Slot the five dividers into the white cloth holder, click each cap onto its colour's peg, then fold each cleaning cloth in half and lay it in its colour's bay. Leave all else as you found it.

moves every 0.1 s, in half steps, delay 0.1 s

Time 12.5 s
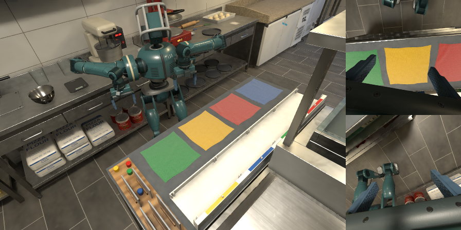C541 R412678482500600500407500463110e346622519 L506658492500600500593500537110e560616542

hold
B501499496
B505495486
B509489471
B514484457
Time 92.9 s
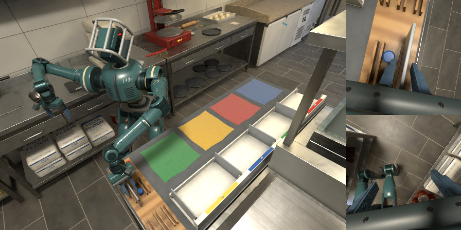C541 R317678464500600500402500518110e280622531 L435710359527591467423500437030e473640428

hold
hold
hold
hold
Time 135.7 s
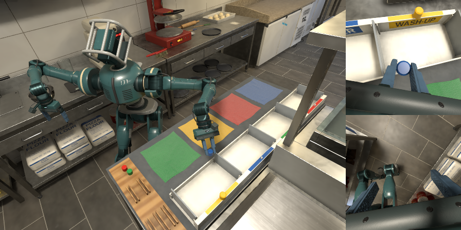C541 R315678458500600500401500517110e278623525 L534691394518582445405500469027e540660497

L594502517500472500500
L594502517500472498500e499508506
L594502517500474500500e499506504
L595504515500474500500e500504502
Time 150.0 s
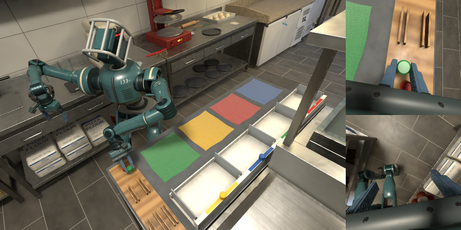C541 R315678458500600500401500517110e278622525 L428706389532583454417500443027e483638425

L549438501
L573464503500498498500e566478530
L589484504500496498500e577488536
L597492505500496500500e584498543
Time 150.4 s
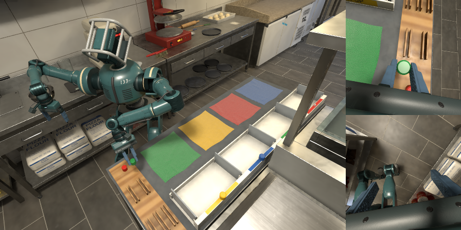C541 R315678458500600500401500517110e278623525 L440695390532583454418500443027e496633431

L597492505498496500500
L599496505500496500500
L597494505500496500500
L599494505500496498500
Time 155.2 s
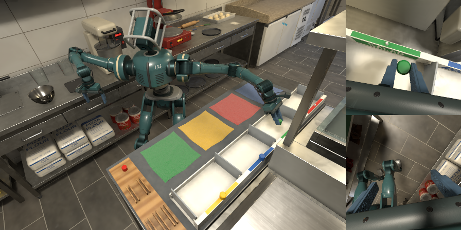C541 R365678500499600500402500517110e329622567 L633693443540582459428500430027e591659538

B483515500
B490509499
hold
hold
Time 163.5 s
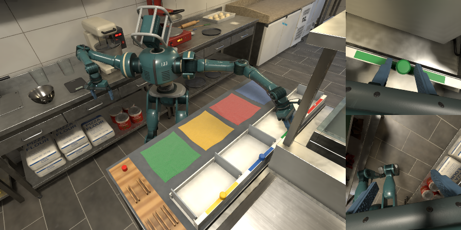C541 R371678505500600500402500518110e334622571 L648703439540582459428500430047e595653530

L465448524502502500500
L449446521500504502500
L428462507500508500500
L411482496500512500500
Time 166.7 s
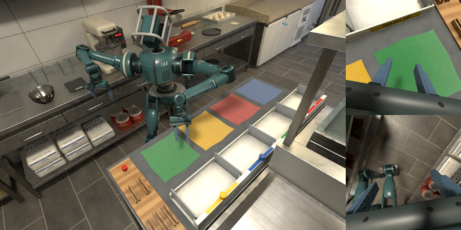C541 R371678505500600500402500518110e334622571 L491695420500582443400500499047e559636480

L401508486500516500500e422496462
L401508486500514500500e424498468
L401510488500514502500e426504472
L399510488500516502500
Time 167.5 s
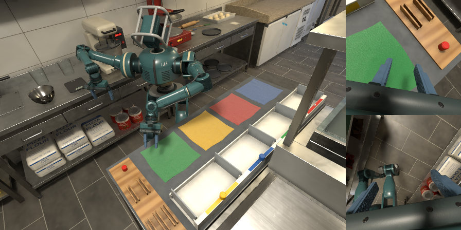C541 R371678505500600500402500518110e334622571 L449699414488582445402500520047e525639469

L419506489500514500500
L438504493500510500500
L468502496
L490502498
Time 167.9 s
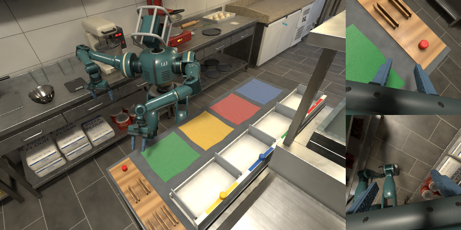C541 R371678505500600500402500518110e334622571 L436700412485582446404500527047e513642469

hold
hold
B501499500
B506495500
B515487500
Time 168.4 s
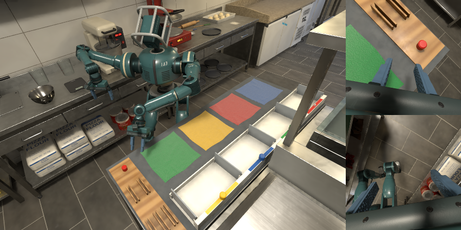C541 R370677505499600500402500518110e334622571 L435700411484582445404500527047e512642468

B525479500
B532473500
B534471500
B530473499
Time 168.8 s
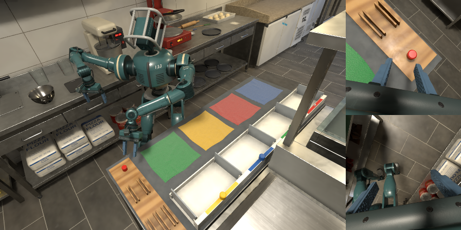C541 R358678494500600500402500518110e322622561 L423700401484582445404500527047e500642458

B523480499
B512489500
hold
hold
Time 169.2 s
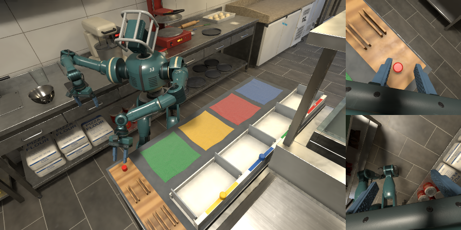C541 R351678489500600500402500518110e315622556 L416700396484582445404500527047e493642453

hold
hold
hold
hold
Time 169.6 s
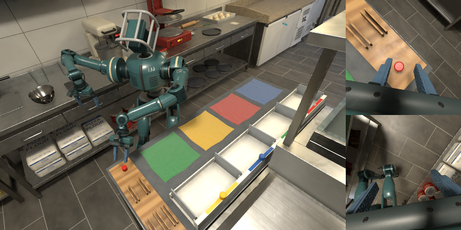C541 R351678490500600500402500518110e315622556 L417700396484582445404500527047e494642453

L500502500
L500508498
L501518496
L503528494
L503536492
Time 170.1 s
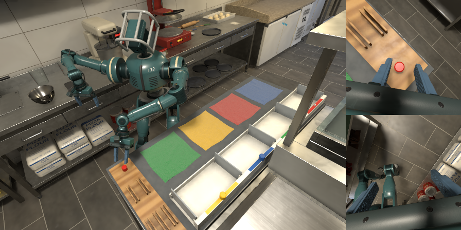C541 R351678490500600500402500518110e315622556 L417703396484582445404500527047e494644453

L503538494498498500500
L501540496
L500538498
L500538500
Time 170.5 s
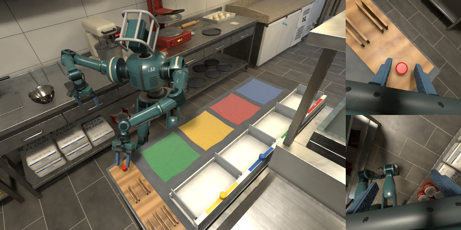C541 R351678490500600500402500518110e315622556 L417712395485582445404500526047e492648453

L500532500
L500524500
L500512500
L500504500
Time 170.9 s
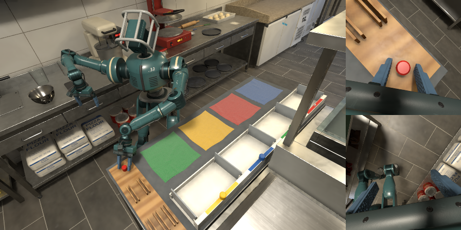C541 R351678490500600500402500518110e315622556 L417717395485582445404500526047e492651453

hold
L500500500500500500460
L500500500500500500460
L500500500500500500460
L500500500500500500465
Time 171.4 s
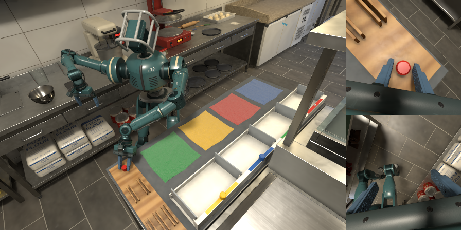C541 R351678490500600500402500518110e315622556 L417717395485582445404500526031e492651453

hold
hold
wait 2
L506476501
L510450502
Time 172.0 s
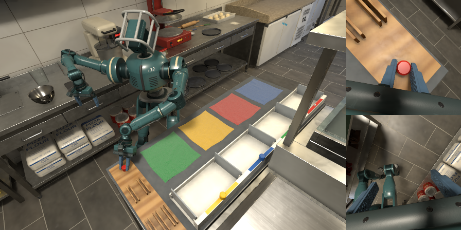C541 R351678490500600500402500518110e315622556 L417717395485582445404500526027e492651453

L516422501
L524412502
L540420505500498500500
L559442511500494500500e558456506
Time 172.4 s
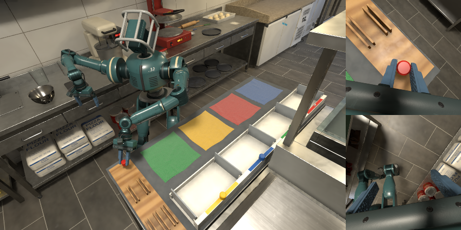C541 R351678490500600500402500518110e315622556 L421701395485582444404500526027e500642453

L581468514500490500500
L596486517500486500500
L604496521502484498500
L606496521502484498500
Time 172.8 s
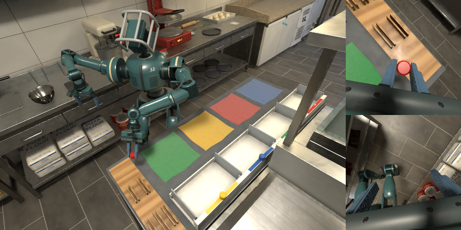C541 R351678490500600500402500518110e315622556 L439695399489581443402500519027e516637455

L604496521500486498500
L604496521500486500500e584494531
L604496519500484500500e583492537
L606496519500484500500
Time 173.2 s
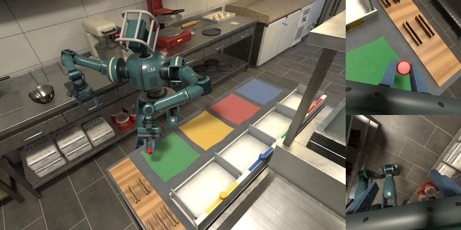C541 R351678490500600500402500518110e315622556 L460693403495582442400500508027e534636462

L606496521500484498500
L606496521502486498500
L604496521502486500500
L604496521500486500500e567510559
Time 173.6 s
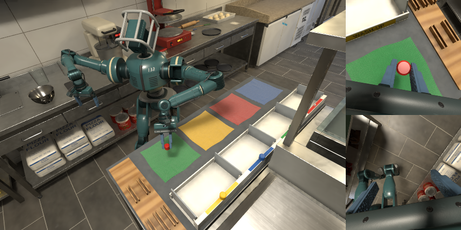C541 R351678490500600500402500518110e315622556 L482693408501582443400500498027e551638473

L604494521500484498500e564510562
L604494521500484500500e561514568
L604496521500484500500
L606496521500486500500
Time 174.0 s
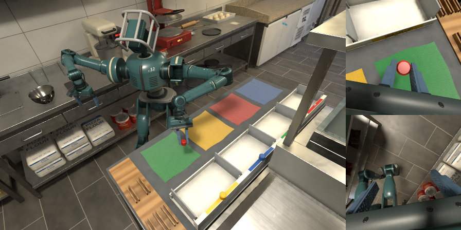C541 R351678490500600500402500518110e315623556 L504691413507582443401499487027e564641487

L606494523500486498500
L606494521500484498500
L604496519500484500500
L605500517500484500500
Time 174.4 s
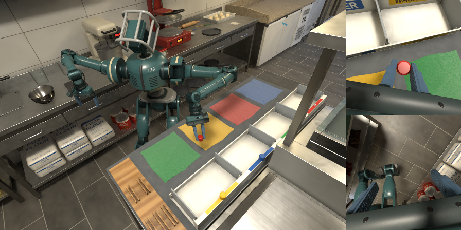C541 R351678490500600500402500518110e315622556 L526690418514582444403500476027e572647503

L605502517500482500500
L605502515500482498500
L607502513500482498500
L607502513500482500500
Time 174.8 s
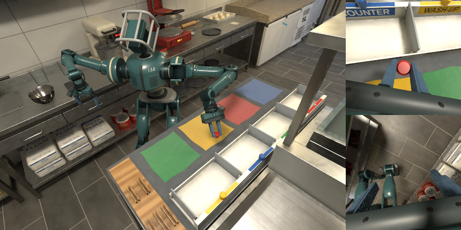C541 R351678490500600500402500518110e315622556 L548691422520582446406500465027e576653516

L605504515500482500500
L605502515500482500500e503520539
L605502515500482498500e502522533
L605502515500482500500
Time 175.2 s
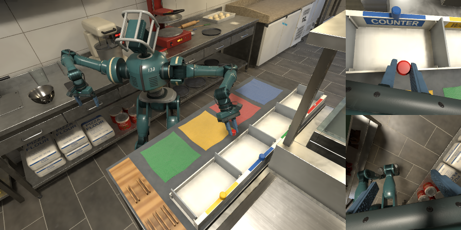C541 R351678490500600500402500518110e315622556 L570691425527582450412500453027e577657524

L607502515500482500500
L607502515498482500500
L605502515498482498500
L605502515500482498500e499506504
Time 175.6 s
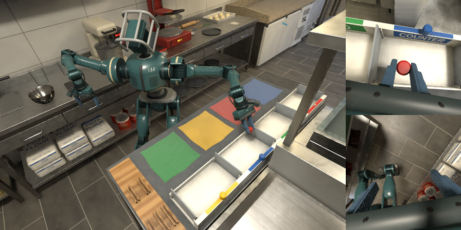C541 R351678490500600500402500518110e315622556 L592692428533582453418499442027e577658528

L605502515500482500500e499508496
L601502514500482500500
L587502514500486498500
L563502509500490498500
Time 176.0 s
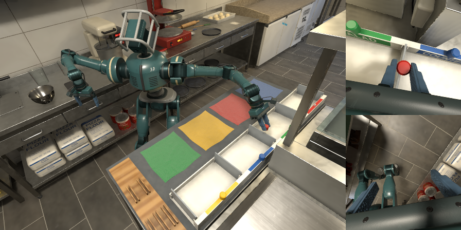C541 R351678490500600500402500518110e315622556 L613693432538582458426500432027e577658527

L534500504
L512498500
hold
hold
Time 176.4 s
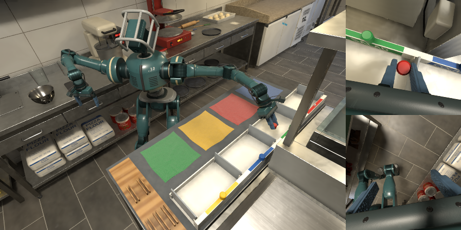C541 R351678490500600500402500518110e315622556 L620693433540582459428500430027e577658526

B499501500
B497503500
B492507500
B486511500
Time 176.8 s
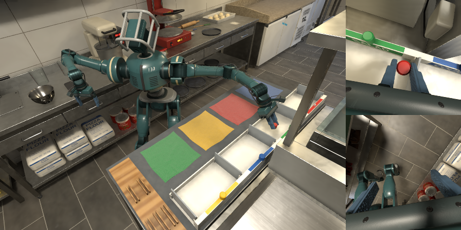C541 R353678491500600500402500518110e316622557 L621693434540582459428500430027e578658527

B480516500
B474521500
B469526499
B465529499
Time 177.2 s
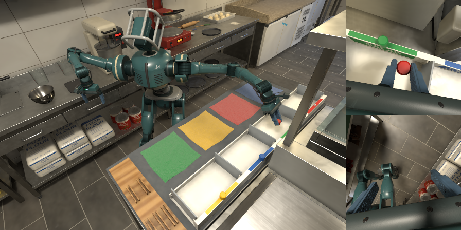C541 R363678499500600500402500518110e326622566 L631693442540582459428500430027e588658536

B462532499
B458535500
B456537500
B454538500
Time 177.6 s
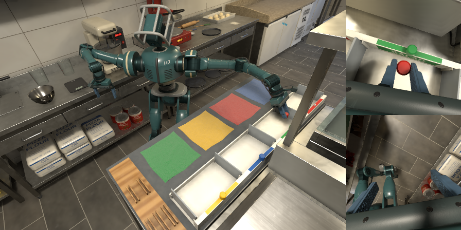C541 R380678514500600500402500518110e343622580 L648693456540582459428500430027e605658550

B453538499
B453539499
B454538499
B456537499
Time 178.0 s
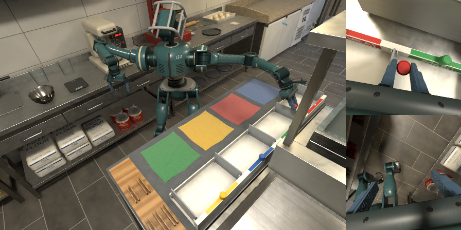C541 R399678530500600500402500518110e363622596 L667693472540582459428500430027e625658566

B458535499
B460533500
L500500500500498500500 B464530500
B468526500
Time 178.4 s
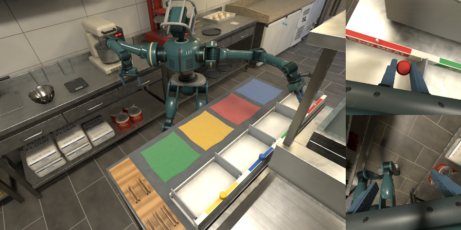C541 R416678544499600500402500518110e380622611 L684693486540582459428500430027e641658579

B473522500
B478518500
L498500500 B484514499
B490509499
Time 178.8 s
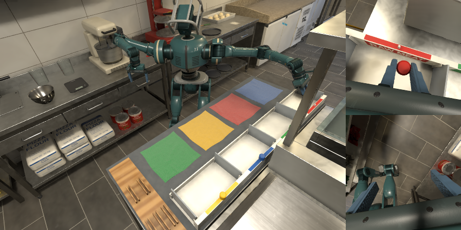C541 R425678552499600500402500518110e389622619 L693693494540582459429500430027e651658587

hold
hold
hold
L505504497 B500500500
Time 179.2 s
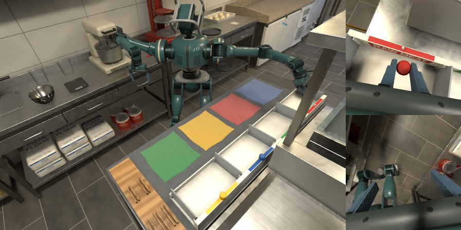C541 R426678553500600500402500518110e390622619 L694693494540582459428500430027e652658588

L509510494
L514516488
L517520487
L519520485
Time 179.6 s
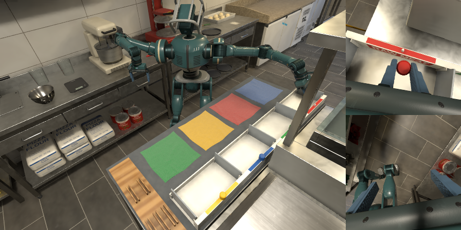C541 R426678553500600500402500518110e390622619 L697696492540582459429500430027e652656585

L517518485
L515516486
L512512490
L507508495
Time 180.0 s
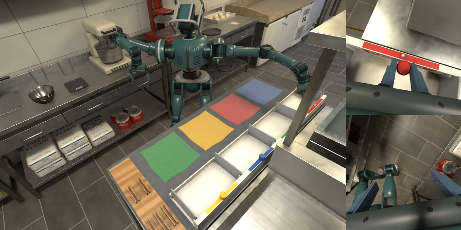C541 R426678553500600500402500518110e390622620 L700699489540582459428500430027e652655582

hold
hold
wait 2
L505500497
L507500493
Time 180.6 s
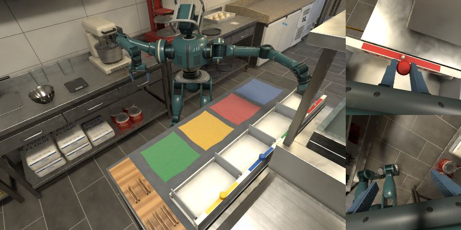C541 R426678553500600500402500518110e390622620 L700700489540582459429500430027e652655581

L508500491
L509500494
L509500494
L510500492
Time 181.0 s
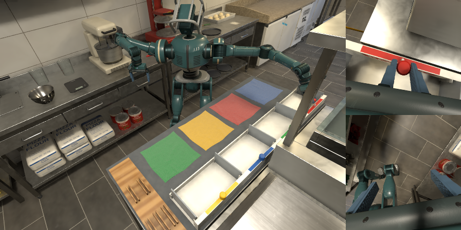C541 R426678553500600500402500518110e390622620 L702699488540582459429500430027e651653579

L508500491
L509500494
L509500494
L510500492
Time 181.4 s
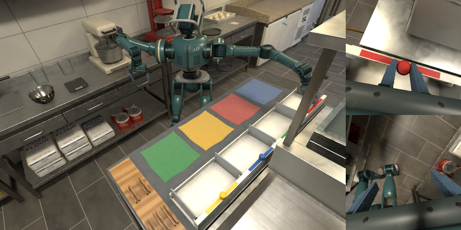C541 R426678553500600500402500518110e390622620 L704699486540582459428500430027e651652576

L508500491
L503504494
L502506498
L500508500
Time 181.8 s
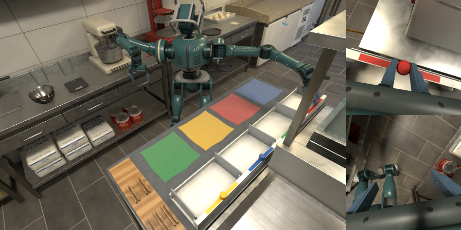C541 R426678553500600500402500518110e390622620 L705700485540582459429500430027e650652574

L500508500
L500508500
L500508500
L500508500
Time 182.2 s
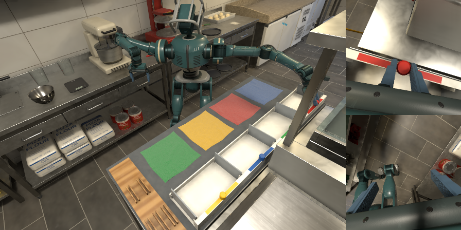C541 R426678553500600500402500518110e390622620 L706702485540582459429500430027e650652574

L500506500
L500506500
L500506500
L500508500
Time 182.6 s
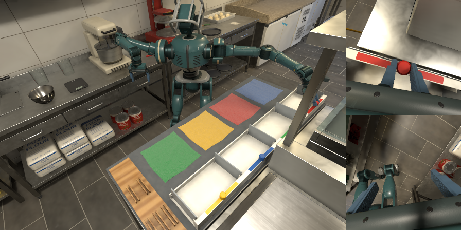C541 R426678553500600500402500518110e390622620 L706703485540582459429500430027e650652574

L500508500
L500508500
L500508502
hold
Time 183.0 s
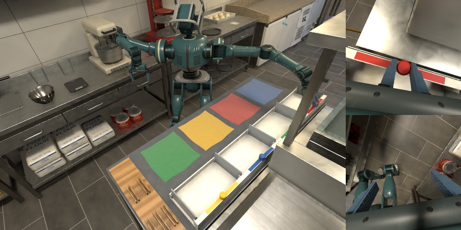C541 R426678553500600500402500518110e390622620 L706704485541582459429500430027e650652574

hold
L500510500
L500514500
L500516500
L500518500
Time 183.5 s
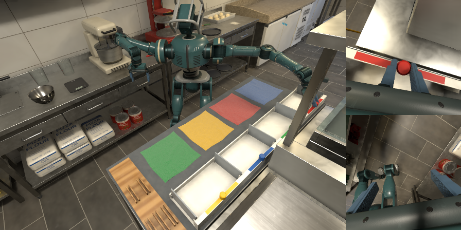C541 R426678553500600500402500518110e390622619 L705704485541581459429500430027e650652574

L500520500
L500522500
L500524500
L500528500
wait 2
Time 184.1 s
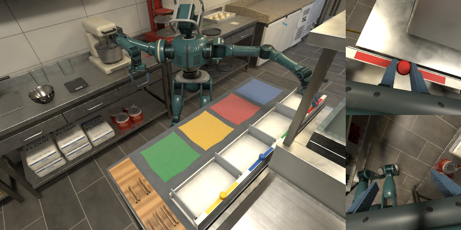C541 R426678553500600500402500518110e390622619 L705704485541581458429500430027e650652574

hold
L500520500
L500514500
L500508500
L500502500
